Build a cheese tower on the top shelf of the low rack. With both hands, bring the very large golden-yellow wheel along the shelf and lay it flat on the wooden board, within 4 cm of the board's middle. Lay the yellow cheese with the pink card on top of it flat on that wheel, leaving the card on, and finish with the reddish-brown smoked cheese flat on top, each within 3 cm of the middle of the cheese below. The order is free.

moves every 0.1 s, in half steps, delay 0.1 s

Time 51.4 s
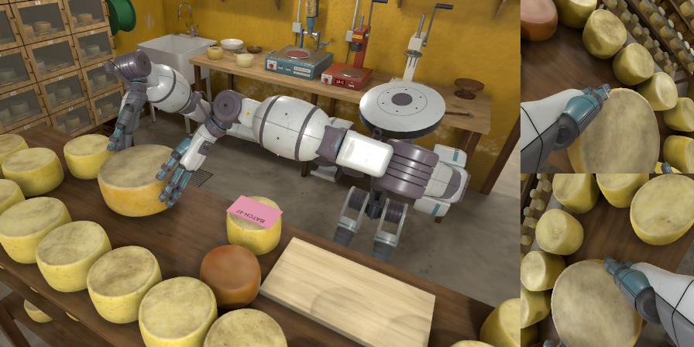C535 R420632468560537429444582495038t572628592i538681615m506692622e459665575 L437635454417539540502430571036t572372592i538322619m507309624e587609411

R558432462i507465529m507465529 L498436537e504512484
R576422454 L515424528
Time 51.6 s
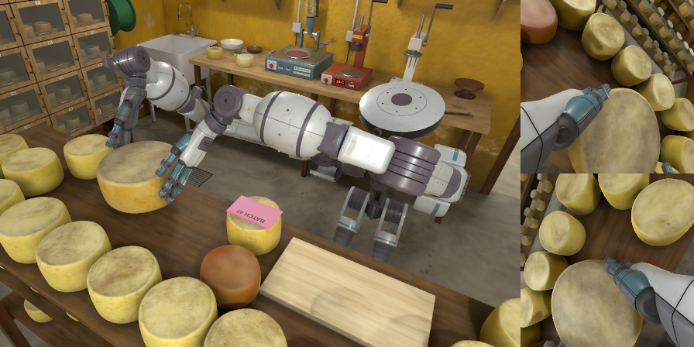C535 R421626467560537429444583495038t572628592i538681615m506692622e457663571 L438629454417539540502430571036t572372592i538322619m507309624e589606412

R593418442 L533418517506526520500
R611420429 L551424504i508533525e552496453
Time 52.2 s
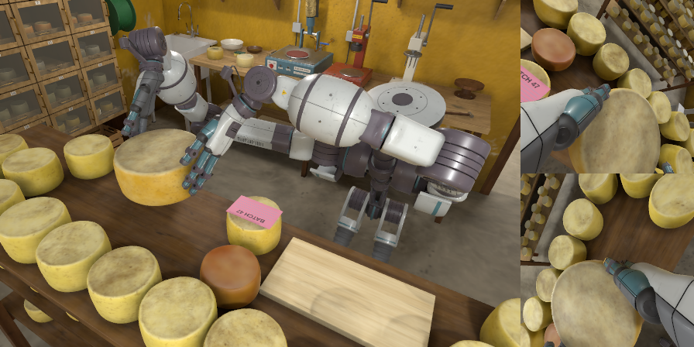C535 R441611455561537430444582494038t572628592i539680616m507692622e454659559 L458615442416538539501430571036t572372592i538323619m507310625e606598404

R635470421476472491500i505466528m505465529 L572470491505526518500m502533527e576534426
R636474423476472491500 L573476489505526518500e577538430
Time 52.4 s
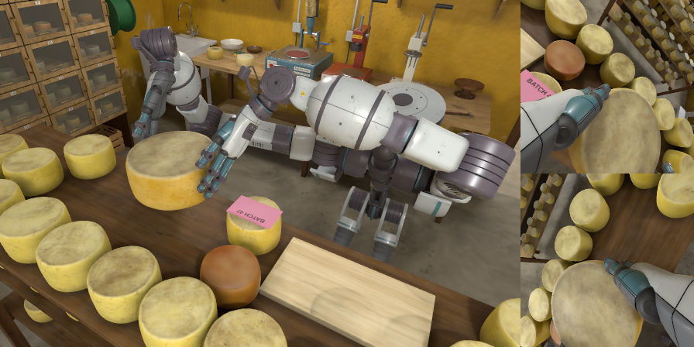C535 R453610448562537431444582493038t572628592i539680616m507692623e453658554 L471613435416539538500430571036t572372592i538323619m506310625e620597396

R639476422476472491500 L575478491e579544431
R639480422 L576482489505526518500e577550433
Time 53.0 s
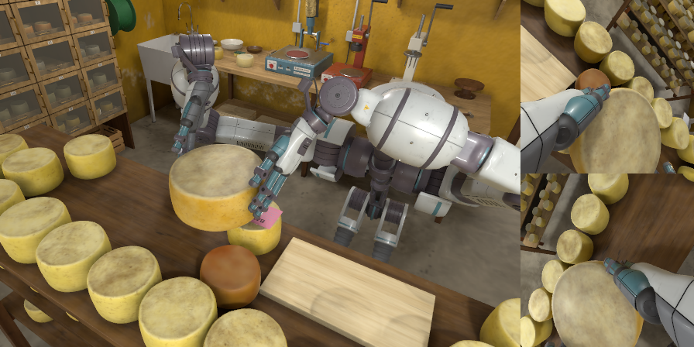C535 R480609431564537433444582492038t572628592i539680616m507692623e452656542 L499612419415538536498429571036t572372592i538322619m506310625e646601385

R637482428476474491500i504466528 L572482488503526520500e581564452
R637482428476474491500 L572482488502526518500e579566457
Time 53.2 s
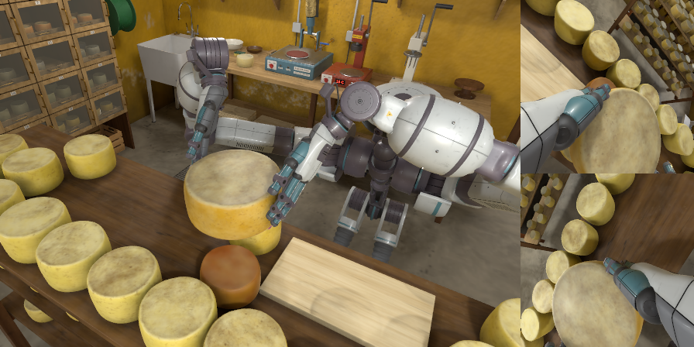C535 R490609426564537433444582491037t572628592i539680616m507692623e452654536 L509613413415538536498429571036t572372592i538323619m506310625e656603382

R637482428477474489500m504464529 L572482488502526518500e580566462
R637482428478474488500i504466527 L570482487e581566467
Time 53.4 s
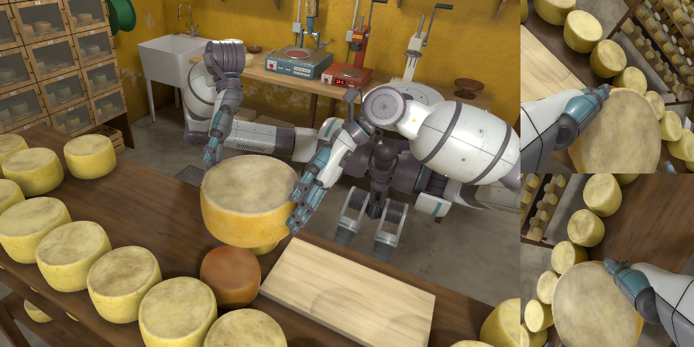C535 R500609420565537434443582490037t572628592i538680616m507692623e452652529 L519612408414538535498429571035t572372592i538323619m506310625e666606379

R635482430 L569482485502524518500m502534527e580568471
R635484430476474488500m505464529 L569482485e579570475
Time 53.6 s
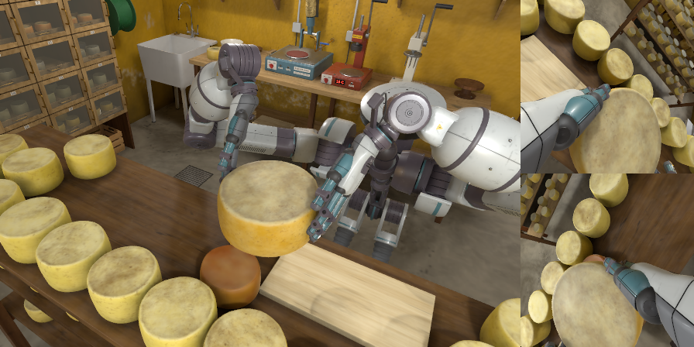C535 R510609414566537435444582490037t572628592i538680617m506691623e453649522 L529612402414538534497429571035t572372592i538323619m506310625e676610378

R637484431476474488500 L569484488e577572479
R635482430 L568482487502526518500e577568485
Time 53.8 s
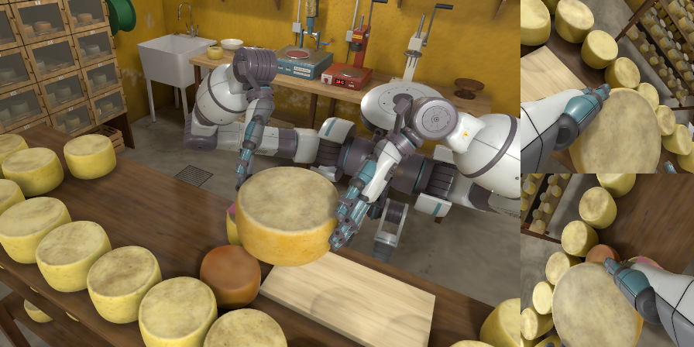C535 R520609408567537435444582489036t572628592i538679617m506691624e455647514 L539612396414538533496429571036t572372592i538323619m506310625e686614377

R637482431478476488500m506465528 L568484487e576568489
R635490432477474487500 L566492485502526518500e575570494
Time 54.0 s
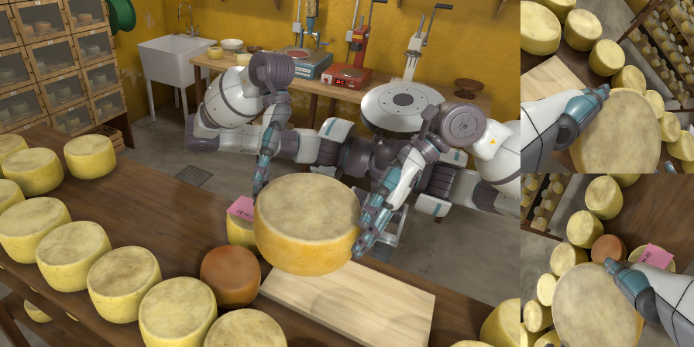C535 R530609402567537436444582489036t572628592i538679617m506691624e457644506 L549612390414538533496429571035t572372592i538323619m506310625e695618378

R634502434 L563502488
R624522438477476487500 L554522493502526518500
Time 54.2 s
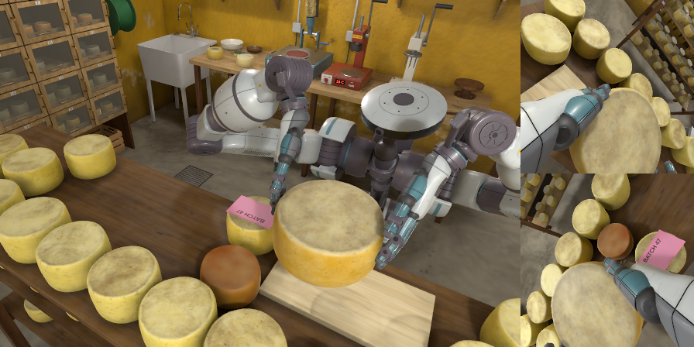C535 R542611395568537437444582488036t572628592i538679618m506691624e461641494 L562614383413538532495429571036t572372592i538323619m506310625e709626379

R612542446 L541544497
R594558459i505467526 L521560509503526520500
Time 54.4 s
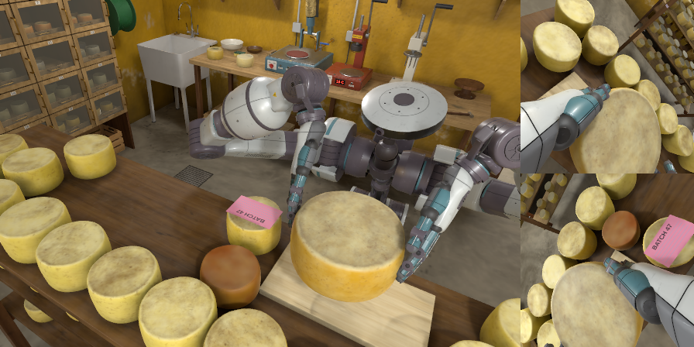C535 R548615391568538437444582488036t572628592i538679618m506690625e462641491 L569618380413538531494430571035t572372592i538323619m506310625e713629380

R573562472e494570480 L502564521e547570503
R555552483e489570495 L485556533e530556501
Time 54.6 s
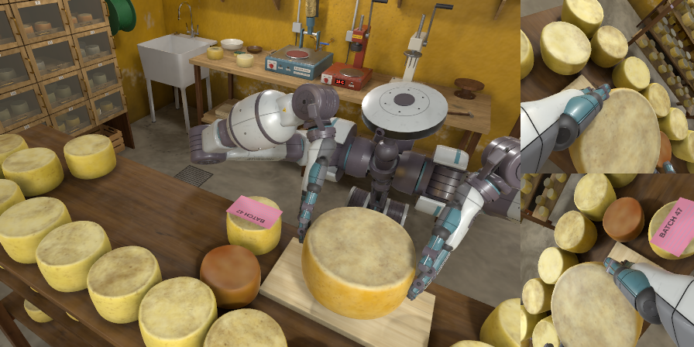C535 R554624387568537437444582488036t572628592i538678618m506690625e463644487 L574626376413538531494429570036t572372592i538323619m506310625e720636381

R546538489477478487500e489568497 L474540539e515546495
R541524492m507465527e489564497 L473528540
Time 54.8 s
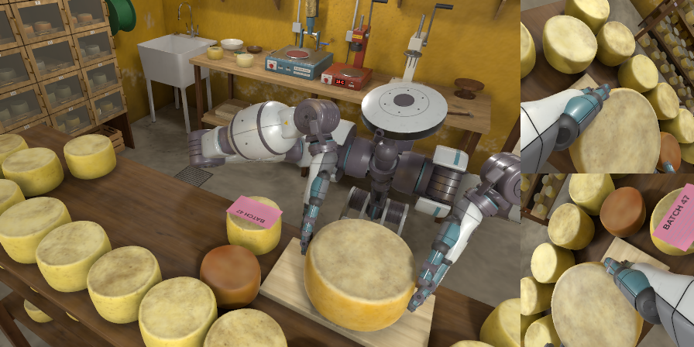C535 R555631387568537437444582488036t572628592i538679618m506690625e462647487 L575634376413538531494429570035t572372592i537323619m506310625e724640382

R541514492e489554503 L474520539
R539508490e493552502 L474512536i508532524
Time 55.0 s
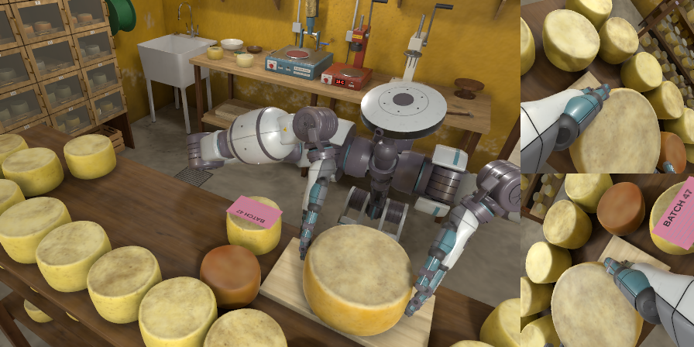C535 R555635387569537437444582487036t572628592i538678618m506690625e461650488 L575638376413538531494429570035t572372592i537323619m506310625e726642383

R538500492478478488500e493546502 L476504535m503535527
R537498490e494544500 L473502535
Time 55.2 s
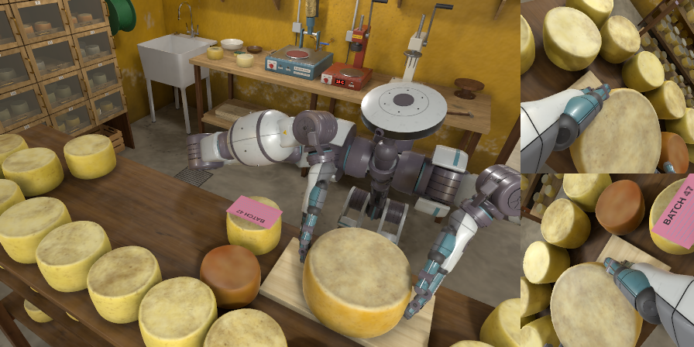C535 R555637388568537437443581487035t572628592i539677619m508689626e461652489 L576640376413538531495430571034t572372592i538324620m507311626e727644383

Rm504467526e494546497 Lm501533526
Lm500532525
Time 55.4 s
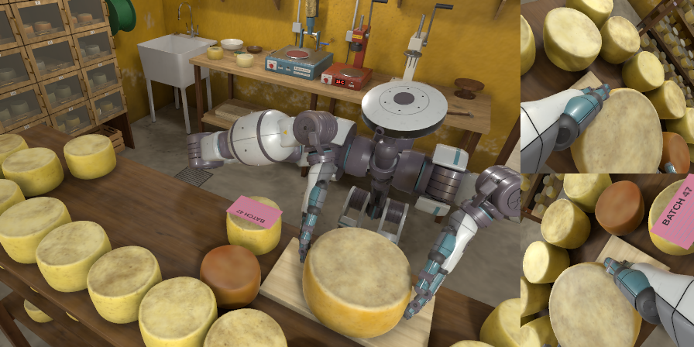C535 R555637388568538437443581486034t572628592i540676620m508688627e460652489 L576640376413538531495430572033t572372592i539325621m508312627e728644383

Ri502470523m503469525 Li505530522
Ri501471522m503470523 Li505529522m499531524
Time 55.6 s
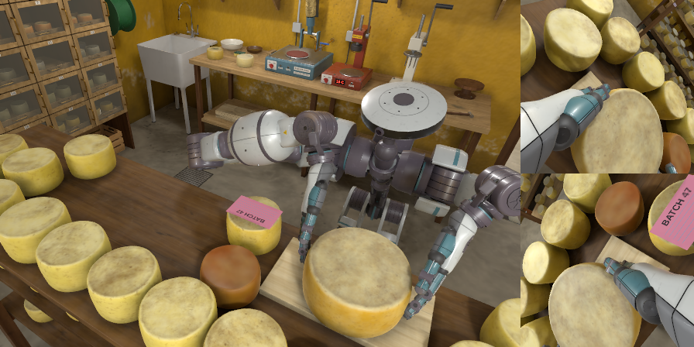C535 R554637388568538437442581486033t572628592i540676621m508687628e460652489 L576640376413538530495431572033t572372592i539325622m508312628e727644383

R527492492m503471523 L481494526i505529522m499530524
R511490503i501472522 L495494514i505528522m499530523
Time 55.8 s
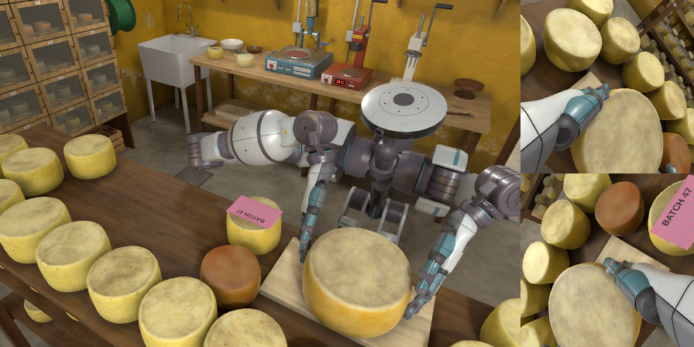C535 R554637388568538437442581486033t572628592i540675621m508687629e460652489 L576640376413538531495431572033t572372592i539325622m508313628e727644383

R500490511i500473520m502473521 L504492507i504526520m498528521
R493488519i500475518m502474520 L513490504i504525518m498524518
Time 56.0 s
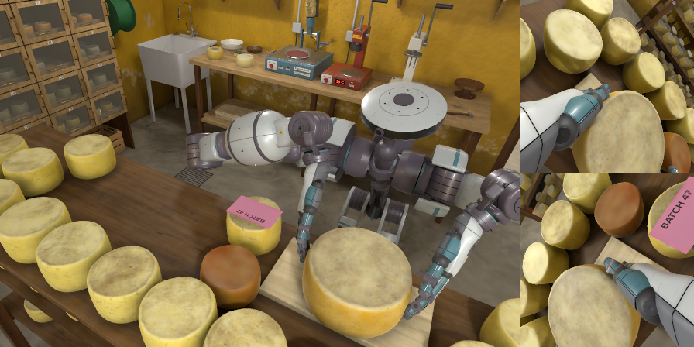C535 R552638390570536438444581484028t572628592i539671626m508683633e459653492 L578641374413537533497430571027t572372592i539331628m507318634e729646384

R489486523i500480514m502477517 L520488499
R485484527i500487510m503481513 L525486496i504517511m499517511
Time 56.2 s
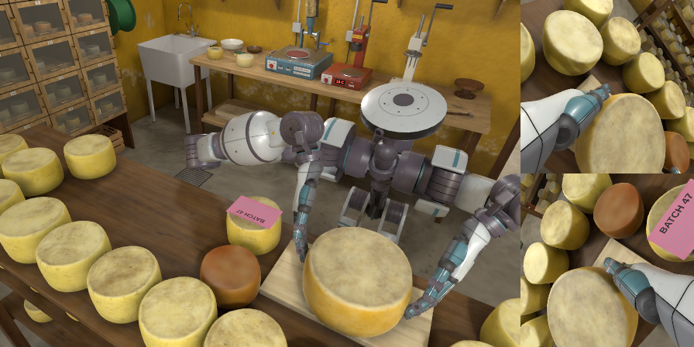C535 R549637392572533439446582481021t572628592i540663633m507675640e458656496 L581640372413535536501429571021t572372592i539338634m506325640e732648385

R489468523i500493505m503488508 L523470497i503511506m500512507e517508511
R492446514i500499501m501494503 L514446500i502505502m500502501e502488504
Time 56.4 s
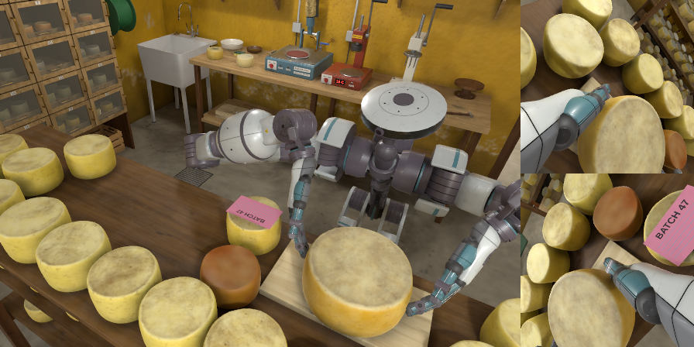C535 R547636395574531440448583478013t573628592i540656638m509666647e456658500 L584639371414533538504429570013t573372592i542346639m506333645e734650386

R490422507t501500500i499499500m500499500 L508422497i502499499m501496498e489476497
R487406507i498508495m500505496 L508406494i500493496m501492495
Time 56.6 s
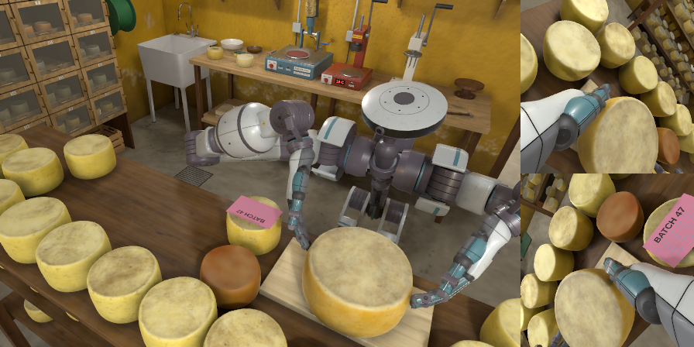C535 R547629396575529441449583476011t573628592i540655639m509664648e456657501 L585632371414532540506429570011t573372592i543349641m505334646e735649387

R481398512t501500500i497516487m499512492e510452493 L505398494i494483488m501486489
R475398518t498501500i498518485m498517487e508452500 L499396504501500501500i493483487m500484486
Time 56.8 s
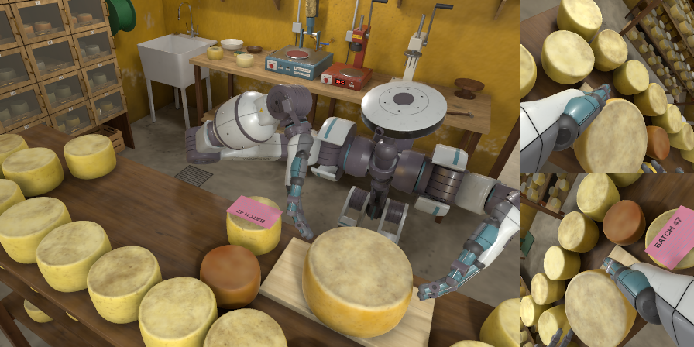C535 R545618397576528441450583475015t574628592i539659636m509667646e457653499 L586621370414531541508429570016t573372592i543344638m506328643e732645386

R463422531497496500500i499514487m498515488e502470516 L473418529504500498500i495486488m500485486
R449456540497494503500i500508492m498511490 L441450554506498497500i499490490m500491490
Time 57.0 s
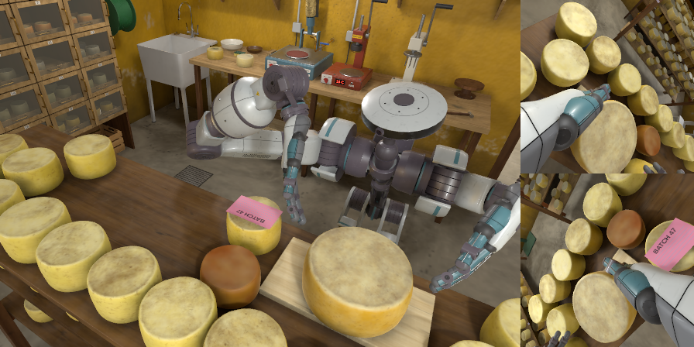C535 R542607399576528442450583474027t574628592i537672626m508678638e458647499 L586611371414530541508428569027t573372592i538331628m506317633e728641384

R436484544497494503500m499509490 L418476569508498497500i500493493
R436498544499494501500i500502498 L413488572510498498500i500496495m500498498e436454483
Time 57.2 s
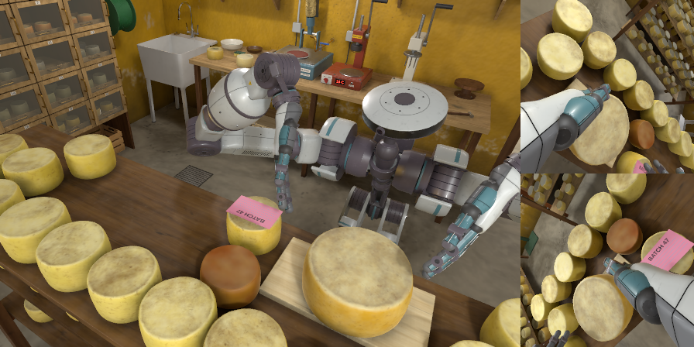C535 R534604405577528443450582472033t573628592i537677620m506686630e456647505 L576606380414531542506425566034t573372592i538324621m506312626e718633381

R443502543499494501500i500500499 L416494569510496498500e435450488
R447500544497494503500t502499500i500500499 L421494569510496498500e430452489
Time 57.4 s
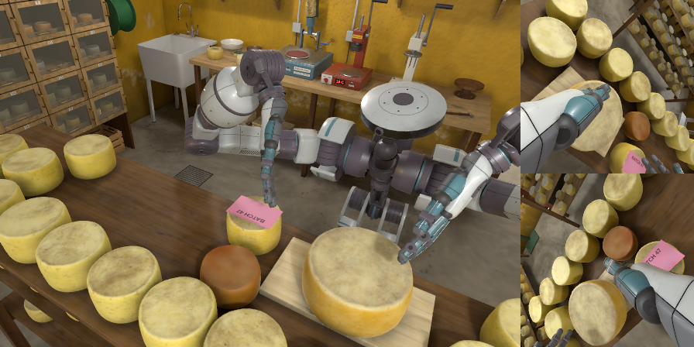C535 R529604409578528445450582471035t572628592i538678619m506689627e455648508 L568606386414530542505424564035t572372592i538323620m506310625e715630380

R448500547497494503500t501499500i500502498 L420494570510498498500e425454489
R445502547497494503500i500503496 L416494569510498498500e422454492
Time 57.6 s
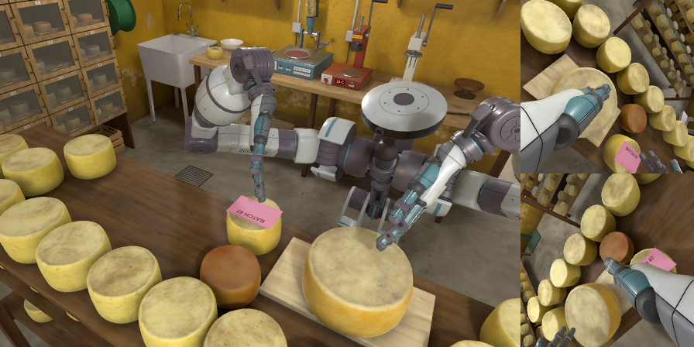C535 R524604414579529446450581469034t573628592i537675623m506689626e454651514 L559605393414529542503421561035t572372592i538323619m506310626e707625379

R442504544497494503500t499500500 L413494566510496498500e421454497
R443508545500494503500 L414498565510496498500e418456500
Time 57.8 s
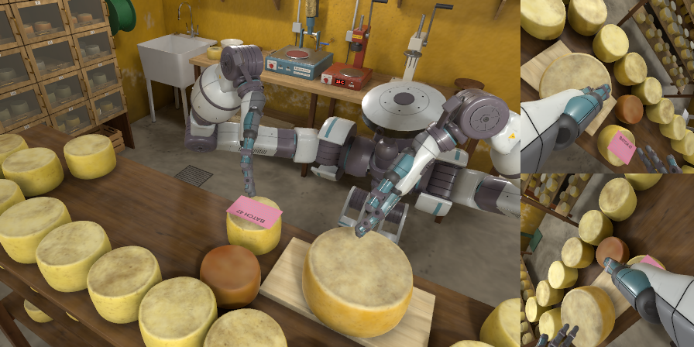C535 R517605419580529447450580467035t573627592i537676621m506689626e453653521 L550604401414528542502419558035t572372592i538323619m506310626e699620378

R445510547500494503500i501502498 L416504566510496498500e418458502
R446512548497494503500i501503496 L418506566510496498500e418462505
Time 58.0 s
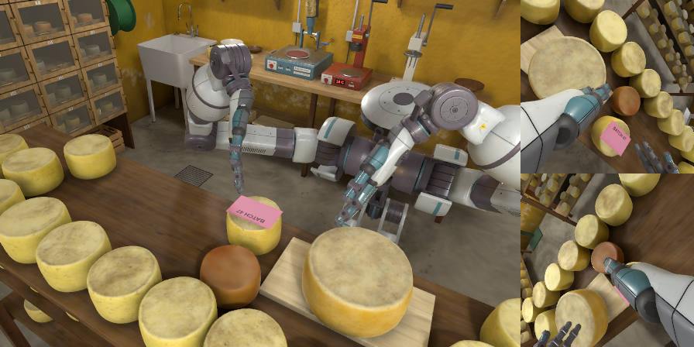C535 R511606424581529449450579466034t573628592i537676622m506689626e452655526 L540604408413527542500417555035t572372592i538323619m506310626e690615378

R450520547497494503500i501502497 L423512562508496500500e424472505
R456526541i500502497 L429522554508498500500e432480505
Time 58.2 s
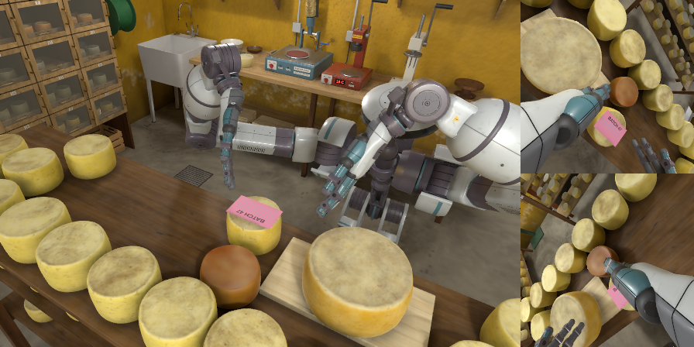C535 R505607429582530451450578464035t573628592i538678620m506689626e452658533 L531605415413526542499415552035t572372592i538323619m506310626e680610378

R467534529500496503500i500499500 L447530538507498501500e452490501
R479540519 L468536522504498501500e472500498
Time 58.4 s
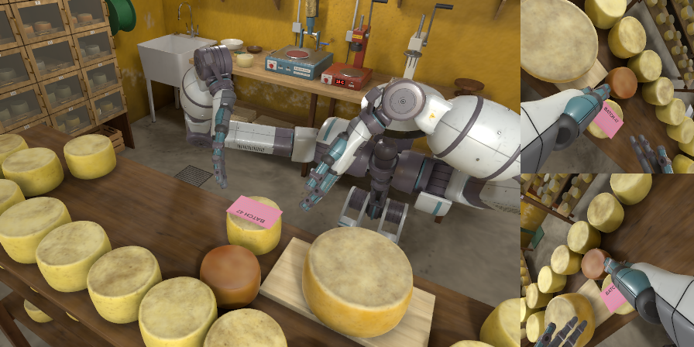C535 R500611433582530451450578463036t573628592i538678618m506689626e452660540 L523608421413525542498413549035t572372592i538323619m506310626e672608379

R492530509i500499501 L488528510e486504498
L497512503e496502499
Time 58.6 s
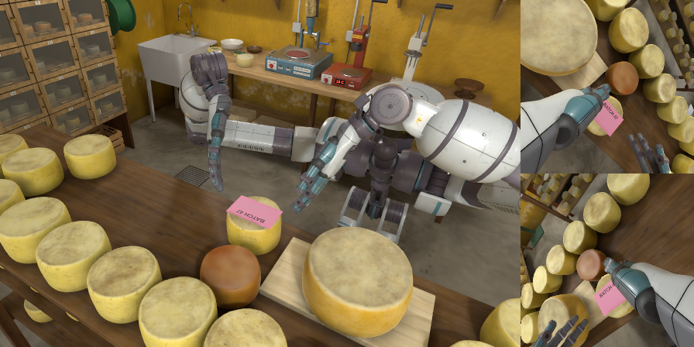C535 R499615435582531452449578462035t573628592i538677619m506689626e452662545 L520612423412525542498412548035t572372592i538323619m506310626e669608378

hold
L501500501501500499500
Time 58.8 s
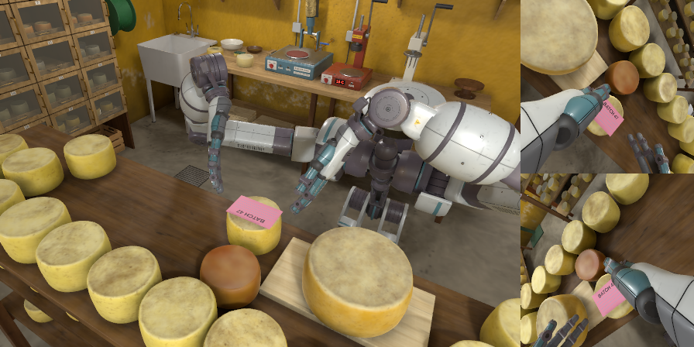C535 R499616435582531452449577462035t573628592i538677619m506689626e452663547 L520612423412524542499412548035t572372592i538323619m506310626e668608378

hold
hold
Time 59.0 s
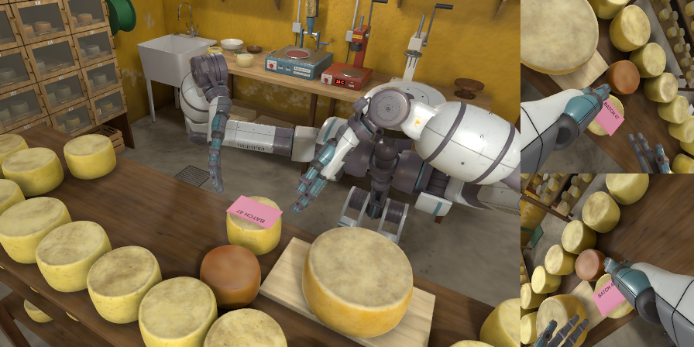C535 R499616435582531452449577462035t573628592i538677619m506689626e452663547 L520612423412524542498412548035t572372592i538323619m506310626e668608378

R503504500501506499500 L500506497497504500500
R509508503503514497500 L500512494492512500500
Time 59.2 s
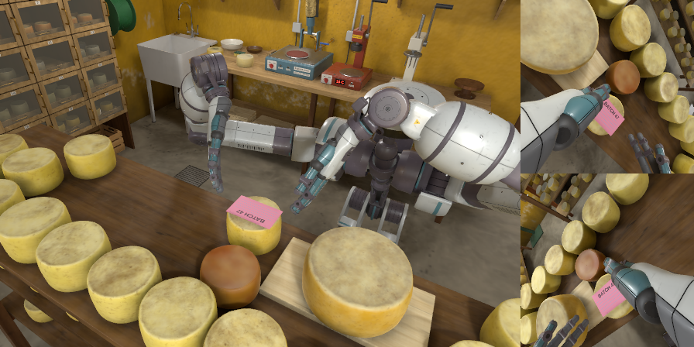C535 R499616435582531452449578463035t573628592i538677619m506689626e452663547 L520613423413525542498412548035t572372592i538323619m506310626e668608378

R513518504504522496500 L500528494487518502500
R516532504507526496500 L498546493486520503500
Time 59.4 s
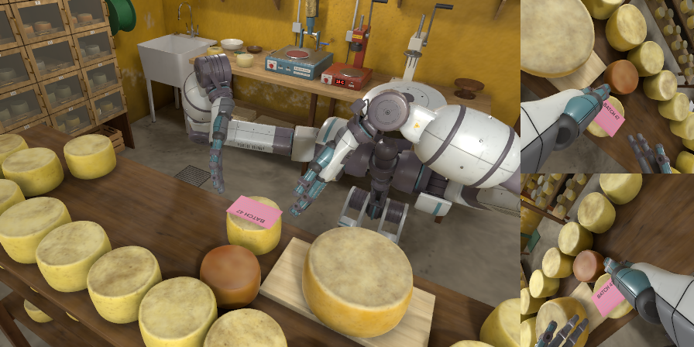C535 R500617435579530447448579467035t573628592i538677619m506689626e452663548 L520614423415526546501414552035t572372592i538323619m506310626e668610377

R514552500506518497500 L497560497490516502500
R510566495501508499500 L494570500e502528486
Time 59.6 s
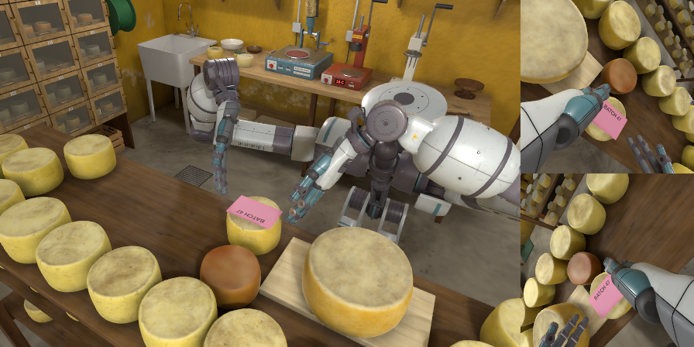C535 R501621435574530441446580474035t573628592i538677619m506689626e453663552 L520620422418528550506417556035t572372592i538323619m506310626e668614375

R507566496 L493566504e503518491
R504554498 L493554507e500516492
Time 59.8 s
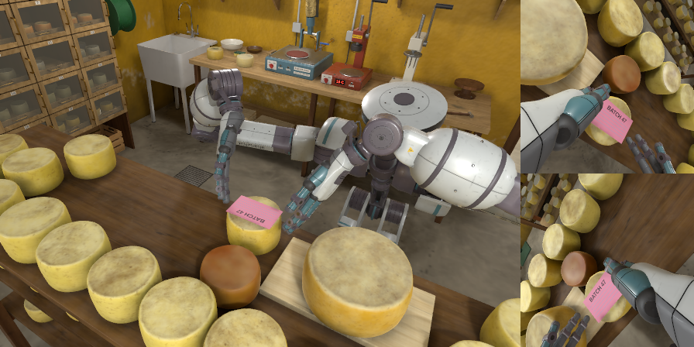C535 R502629434573530439446581475035t573628592i538677619m506689626e454665557 L519629422419528552507417556035t572372592i538323619m506310626e668617373

R506542497 L495542506e494512495
R507532496 L493534504e496508496
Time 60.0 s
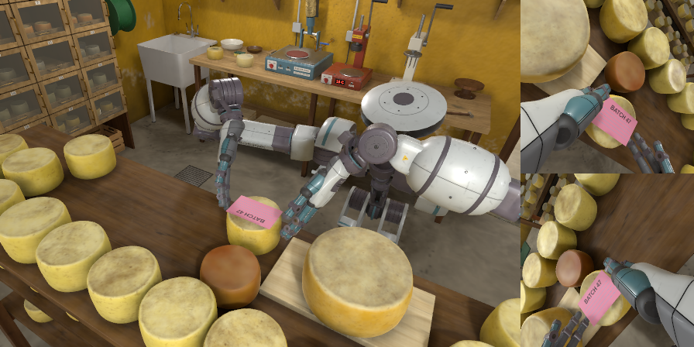C535 R503635434574530439447581475035t573628592i538677619m506689626e455667562 L519635423419528552507417556035t572372592i538323619m506310626e668620372

R511520491 L489520506
R517508488 L482506510
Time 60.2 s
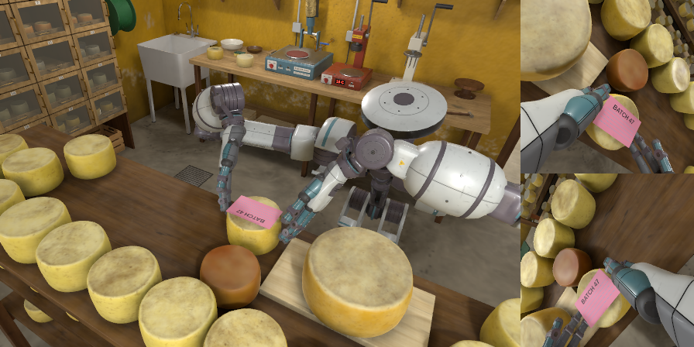C535 R504637434574530439446581475035t573628592i538677619m506689626e455667563 L518637424419528552507417556035t572372592i538323619m506310626e668620372

R522502485 L478500515
R522500485 L476500516
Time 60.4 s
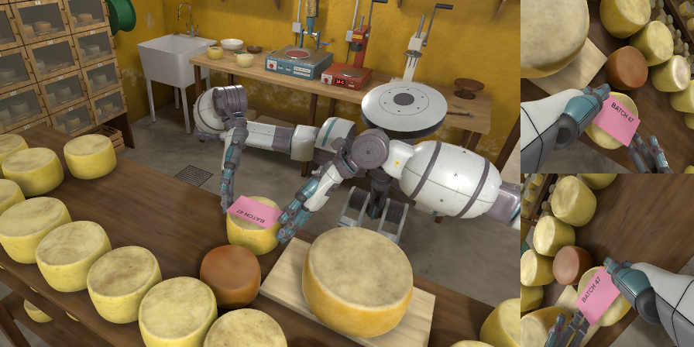C535 R506638432574530439446581475035t573628592i538677619m506689626e454667561 L516637425419528552507417556035t572372592i538323619m506310626e665620372

R524498484 L478500518
R526500481 L474502519i501502502
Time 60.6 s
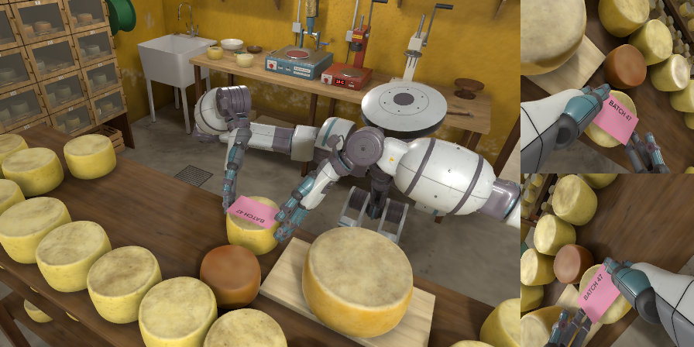C535 R508638431573531439445580476038t573628592i538681615m506692622e454667558 L514637426419530551505418557038t572372592i537320616m506307622e663618373

R522502482m500498503e497498483 L478502515i501502503
R517502488i501495506m501494508e500498494 Li501506508m501507508
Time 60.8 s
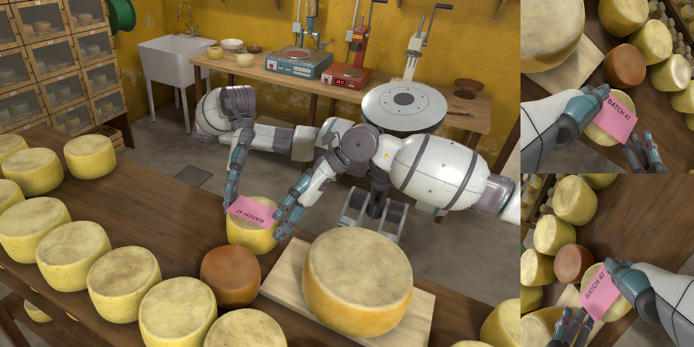C535 R509638430571533438444580478041t573628592i537684611m506695618e453667555 L512637427419532549503418558040t572372592i537318612m506305619e660617374

Ri501494508m501492510e502500504 L489502509i501507510
Ri501492510m501491512 Li501509511m501508510
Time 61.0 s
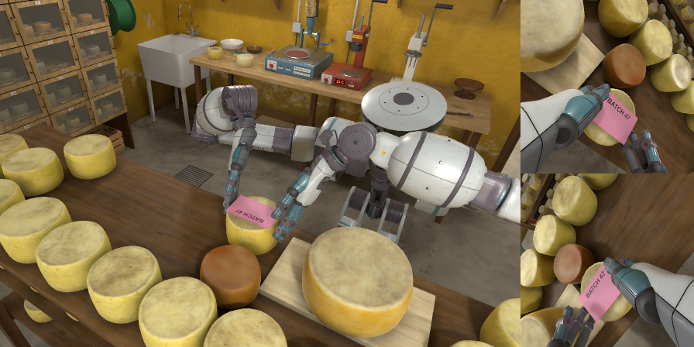C535 R509638430570534438443579479042t573628592i538684610m506696617e453666554 L512637428419533548502419558041t572372592i537317612m506305619e659615374

Ri500491512m501490513 Li501507509m501507509
R513498493i501490513m501489514 L490498510i501508510m501508509
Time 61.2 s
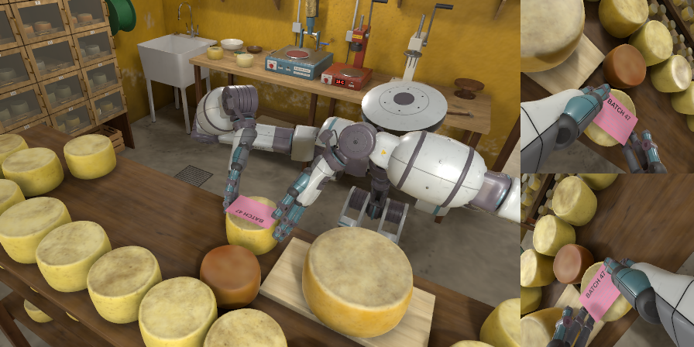C535 R509638429570534438443579479042t573628592i538684610m506696618e453666554 L512637427419533548502419559040t572372592i538318613m506306619e659615375

R515494490i501489514m501490512 L488494510i501509511m501509511
R517488488i501489514m501490512 L486488512m501510512
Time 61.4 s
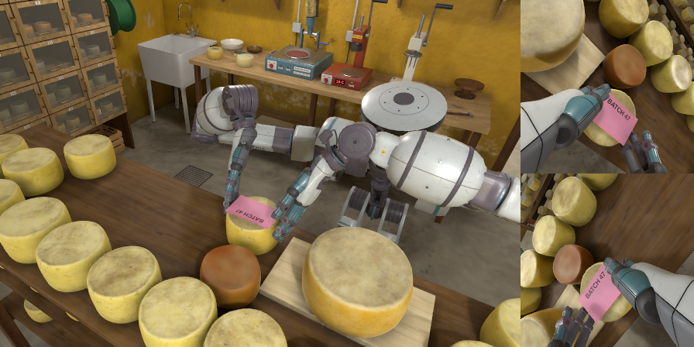C535 R509638429570535437443579480041t573628592i537683611m506695619e453666554 L511637428419533548502419559040t572372592i537317612m506305619e659615375

R518482490i501488515m502489513 L488480513i501510513m501513515
R518474492i502485517m503487515 L492472514i502511514m502512514
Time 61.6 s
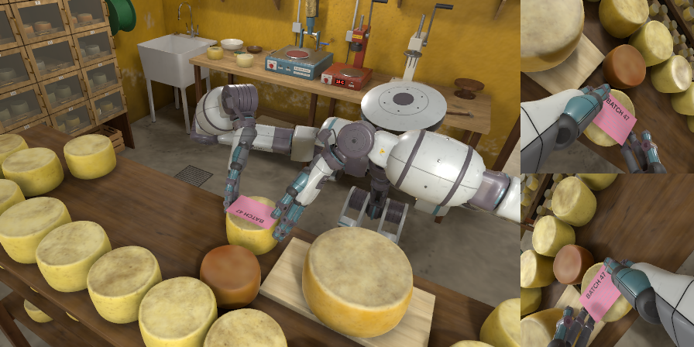C535 R509636429570534437443580480041t573628592i536684611m504695618e453665552 L511636427418533547500418558041t572372592i536316611m504304618e658614375

R517468494i502483519m504486516 L495466514i503513515
R515468495i503482520m504485517 L495466514i504514516m504514515
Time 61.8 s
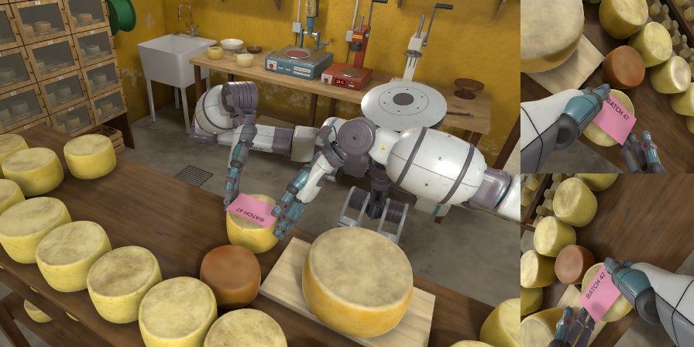C535 R509635429570535437443580481040t573628592i536683612m504694620e453665551 L511634427418533547500418558041t572372592i536317612m504305619e658614375

R515472495m504484517 L492472514i504514516m504515516e501508496
R515482492i503482519m505484517 L489480514i504515517m505515516
